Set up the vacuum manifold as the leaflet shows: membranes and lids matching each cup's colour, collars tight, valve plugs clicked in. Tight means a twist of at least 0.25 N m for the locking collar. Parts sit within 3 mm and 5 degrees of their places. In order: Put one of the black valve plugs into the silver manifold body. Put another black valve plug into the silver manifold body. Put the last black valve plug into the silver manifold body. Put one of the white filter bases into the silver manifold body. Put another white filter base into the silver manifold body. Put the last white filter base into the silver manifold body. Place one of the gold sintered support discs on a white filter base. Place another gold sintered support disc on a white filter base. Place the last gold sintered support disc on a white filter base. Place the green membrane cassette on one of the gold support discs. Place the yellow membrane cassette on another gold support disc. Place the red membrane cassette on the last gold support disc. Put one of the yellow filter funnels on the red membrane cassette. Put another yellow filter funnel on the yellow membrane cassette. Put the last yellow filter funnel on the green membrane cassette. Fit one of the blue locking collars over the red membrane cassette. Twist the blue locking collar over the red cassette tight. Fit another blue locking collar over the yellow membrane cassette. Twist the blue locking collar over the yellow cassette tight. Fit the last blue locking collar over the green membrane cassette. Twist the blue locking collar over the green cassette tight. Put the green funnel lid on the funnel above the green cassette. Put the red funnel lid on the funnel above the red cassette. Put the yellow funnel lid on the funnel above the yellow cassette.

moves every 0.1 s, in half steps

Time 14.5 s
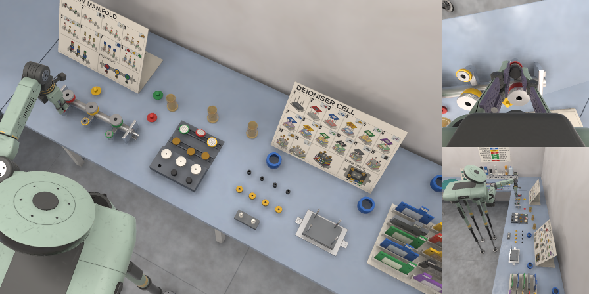C567 R332921477500600500421500562021e311872390

R500500500500500500500
hold
hold
hold
R500498500
hold
R500496500
hold
hold
R500500500
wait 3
R500500500500500500516
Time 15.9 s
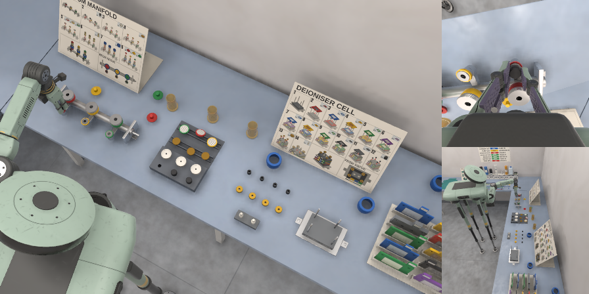C567 R332921477500600501421500562021e311872390

hold
hold
hold
hold
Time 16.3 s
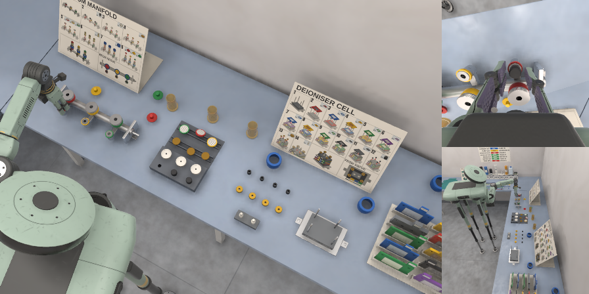C567 R332921477500600501421500562037e311872390

hold
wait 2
R500484500
R503468497
R523450485
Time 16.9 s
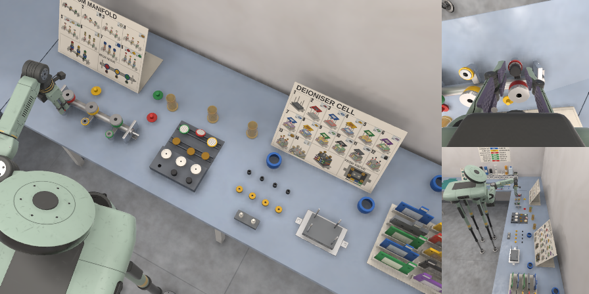C567 R333917477500600500421500562037e312870390

R545444472
R570452458
R587466448
R595478443498500499500
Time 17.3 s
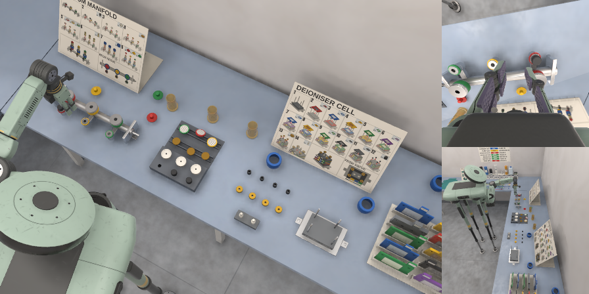C567 R346907469499600501421499562037e312864387

R596486441
R600490440
R600494440
R598498441
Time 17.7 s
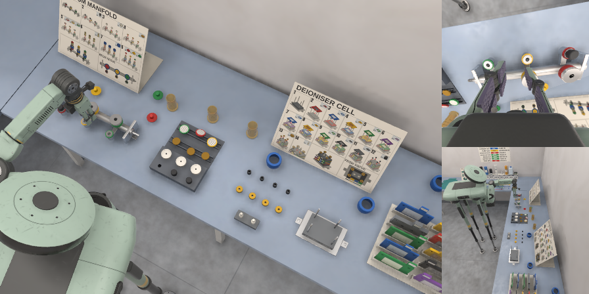C567 R367905456499600501421499562037e312860386

R598500441
R600500440
R598504441
R600506440
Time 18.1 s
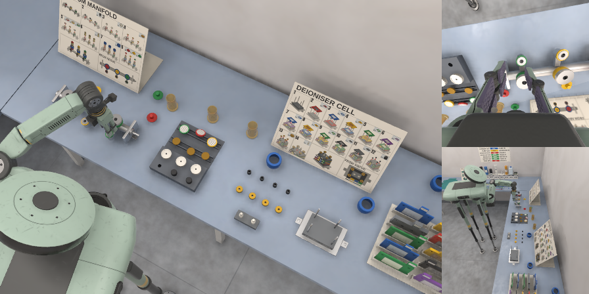C567 R388905444499600501421499562037e316856390

R598506441
R598510441
R598512441e544498562
R598514441e550516575
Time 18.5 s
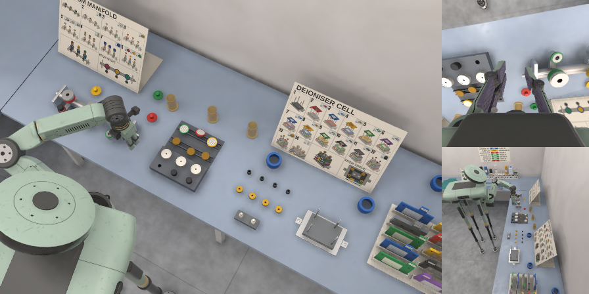C567 R409907431499600501421499562037e324851400

R600516442499502497500e563508576
R598520441e572514579
R598522441e584508578
R593528444e590514573
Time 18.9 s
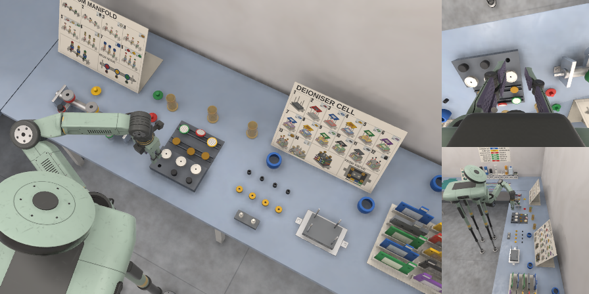C567 R430911419499600500422499562037e340853417

R583530451e588522566
R570534458e579520552
R549532472
R528528483
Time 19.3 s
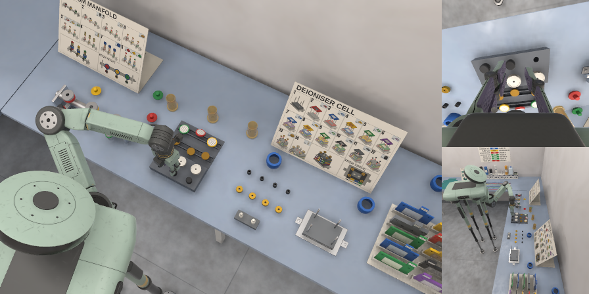C567 R444918410499600500422499562037e356856428

R512522492
R503512497
hold
hold
hold
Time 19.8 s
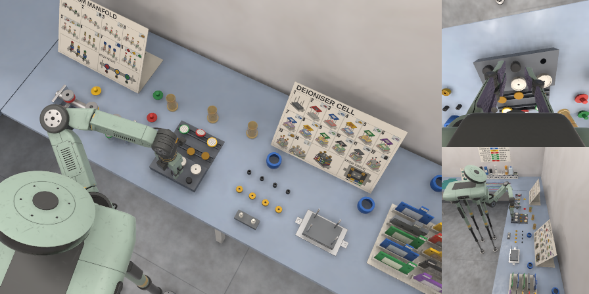C567 R446921409500600500422500562037e358857429

hold
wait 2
R501508503
R501518503
R501526503
